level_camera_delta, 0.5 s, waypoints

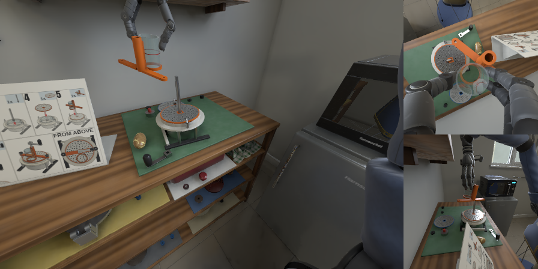R -170 27 542, -12 98 -17, -99 -14 -9, 51, tips 0 -36 176, 15 37 178, -15 37 178. Base. Camera 387, 0 61 80, 100 0 0

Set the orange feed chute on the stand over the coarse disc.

R579502499477565490486t500524493i500481496m500481496 B500500500
